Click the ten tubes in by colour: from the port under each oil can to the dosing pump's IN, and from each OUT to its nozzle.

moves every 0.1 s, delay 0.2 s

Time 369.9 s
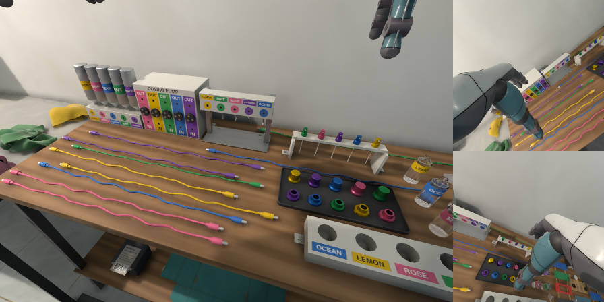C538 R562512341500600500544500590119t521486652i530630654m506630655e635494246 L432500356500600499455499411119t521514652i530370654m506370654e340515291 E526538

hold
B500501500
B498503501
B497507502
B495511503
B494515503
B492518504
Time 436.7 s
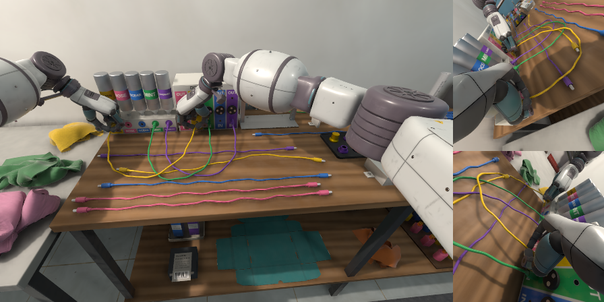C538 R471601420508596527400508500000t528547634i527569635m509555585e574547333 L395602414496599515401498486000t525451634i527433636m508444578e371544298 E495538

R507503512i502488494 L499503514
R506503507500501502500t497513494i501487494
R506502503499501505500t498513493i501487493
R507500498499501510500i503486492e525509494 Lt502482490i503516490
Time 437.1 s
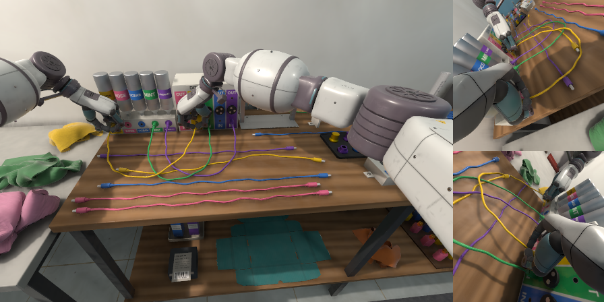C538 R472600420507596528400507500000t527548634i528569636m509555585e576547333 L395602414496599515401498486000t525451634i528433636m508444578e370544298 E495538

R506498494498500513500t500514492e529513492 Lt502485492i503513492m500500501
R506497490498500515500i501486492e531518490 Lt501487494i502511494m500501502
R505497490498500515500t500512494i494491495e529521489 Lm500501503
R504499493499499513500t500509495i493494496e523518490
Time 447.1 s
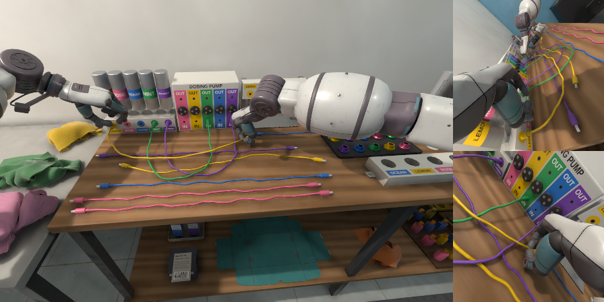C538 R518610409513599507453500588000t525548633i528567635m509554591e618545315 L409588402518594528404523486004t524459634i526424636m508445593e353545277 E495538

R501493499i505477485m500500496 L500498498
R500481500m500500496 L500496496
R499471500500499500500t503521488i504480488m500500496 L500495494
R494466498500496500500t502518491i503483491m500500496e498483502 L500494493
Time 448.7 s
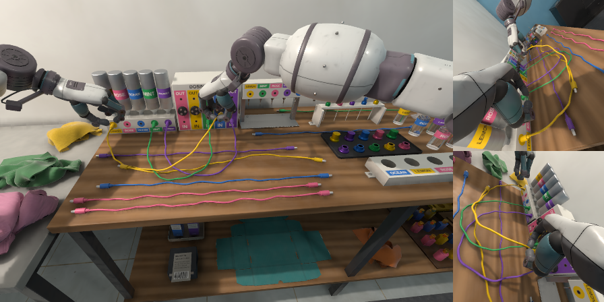C538 R491583400509598516410501543000t524548633i528567635m509556578e606536322 L410585398518594528404523486004t524459634i526424636m508445593e351544275 E495538

R475513504504482503500t504523485i505478485 L500504504
R475513504504482504500t504525484i505476484 L500503504
R478512505503484506500e485519505 L499503504
R484514509502487509500 L500503504
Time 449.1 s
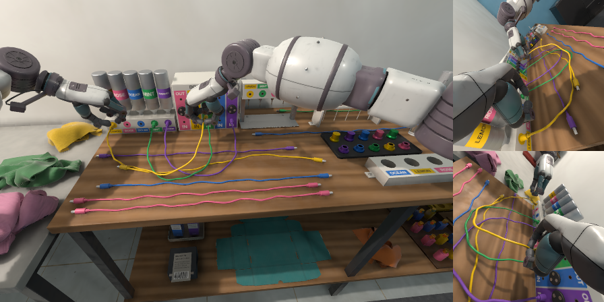C538 R480588402500597522402496517000t525548633i528567635m509556579e599544325 L409587400518594528404523485004t524459634i526424636m508445593e352545276 E495538

R492515513502491511500 L500503503
R498514513501494511500 L500502503
R501510510501497509500 L500502502
R500505505501499505500
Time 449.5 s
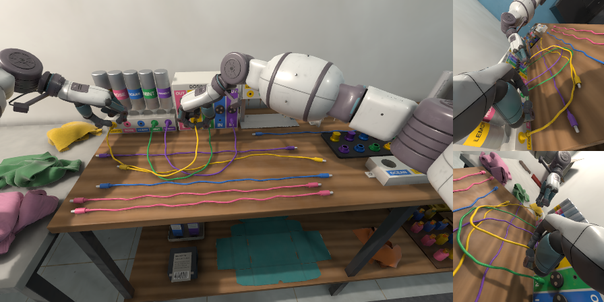C538 R473594406483596524402483500000t525548633i528567635m509556579e595555325 L409588401518594528404523486004t524459634i526424636m508445593e353545277 E495538

Rt504524485i505478485 L499500500500500499500
Rt503520488i504481488m500500498
Rt502517491i503484491m500501497
Rt501513494i502488494 L501500500
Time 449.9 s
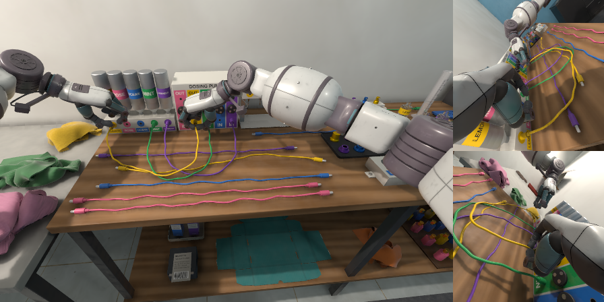C538 R473596408477594524403476498000t525548633i528567635m509556579e595558324 L409588401519594528404523486004t524459634i526424636m508445593e353546277 E495538

Rt501512494i502489494m500500499
Rm500499501
R500500500m500499502
hold
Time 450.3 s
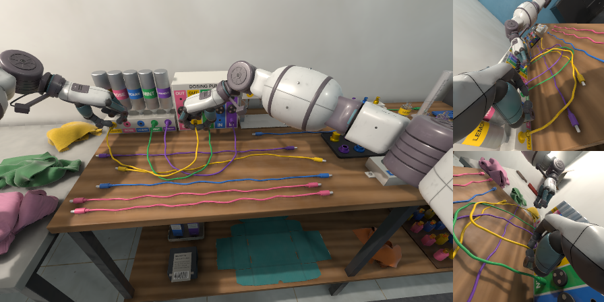C538 R473596408477594525403477498000t524548633i528567635m509557576e595558324 L409588401519594528404524486004t524459634i526424636m508445593e353546277 E495538

hold
R500502502500501497500m500500501
R499506505499503492500
R497507507498504488500
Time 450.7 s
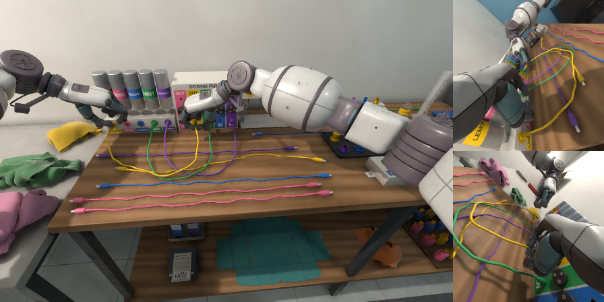C538 R473596408477594525403477498000t525548633i529567635m509556578e595557325 L409588401519594528404524486004t524459634i526424636m508445593e353546277 E495538

R497507508498504487500t502514493i502487493
R497508508499504488500t502516491i502485491e479480509
R498509509499504488500t503519489i504482489
R498507509500503491500t503521487i504480487
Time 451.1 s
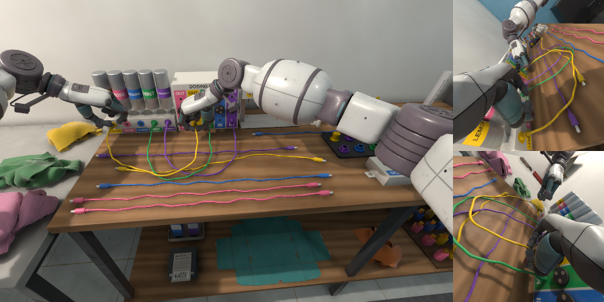C538 R473600411494597523400493504000t524548633i527567635m509556578e587550328 L409588401519594528404524486004t524459634i526424636m508445593e353546277 E495538

R498504508500501496500t504523485i505478485
R500501507t504523486i505479486
R499500506t503519489i504482489m500501498
R499500505t502515492i503486492m500501497
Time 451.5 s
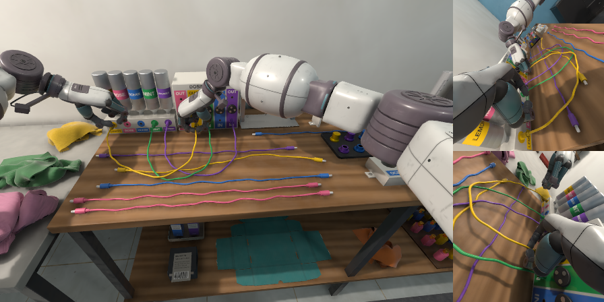C538 R473602415505597522400503507000t525548633i528567635m509556578e581548330 L409588402519594528404524485004t524459634i526424636m508445593e353546277 E495538

R499500505t501512494i502489494m500500498
R500500504m500500501
R500500503
Rm500500502
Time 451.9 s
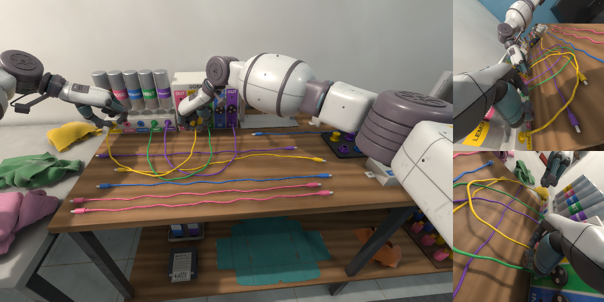C538 R472602416504597522400503507000t524548633i528567635m509557576e579548331 L409588402519594528404524486004t524459634i526424636m508445593e353546277 E495538

Rt502513493i503487493
R500500501t502516491i503485491
Rt503519489i504482489
Rt503522487i504480487
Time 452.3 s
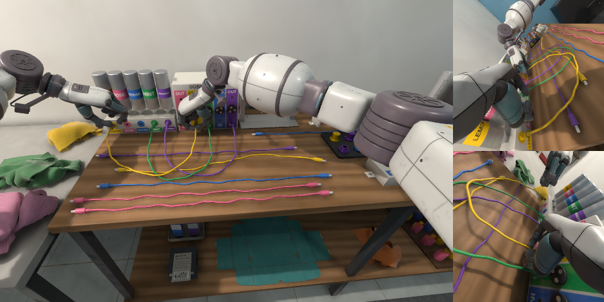C538 R472602417504597522400503507000t524548633i528567635m509556578e579548331 L409588402519594528404524486004t524459634i526424636m508445593e353546277 E495538

R500500502t504524485i505477485
R501500503t504525484i505476484
R501501504
R500501504
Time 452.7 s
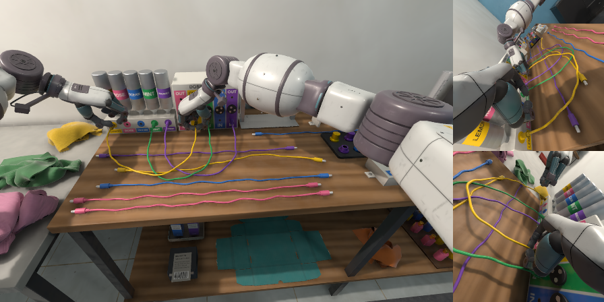C538 R472602417504597522400503507000t525548633i528567635m509556578e579548331 L409588402519594528404524486004t524459634i526424636m508445593e353546278 E495538

R500501504
hold
hold
hold
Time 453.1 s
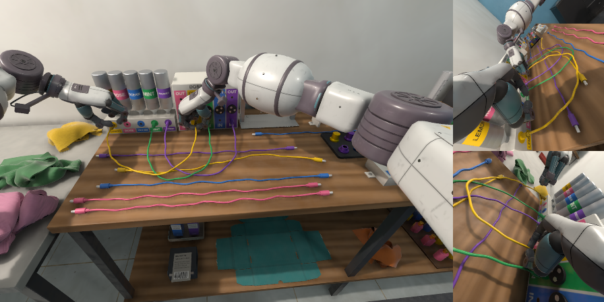C538 R472602418504597522400503507000t525548633i528567635m509556578e578548331 L409588402519594528404524486004t524459634i526424636m508445593e353546278 E495538

R500500504501499499500t503523486i504479486
R500500505501498498500t503521488i504480488
R500500507502498497500t503520489i504481489
R500501509502498497500t502519489i503482489
R501501510502497498500t502518490i503483490
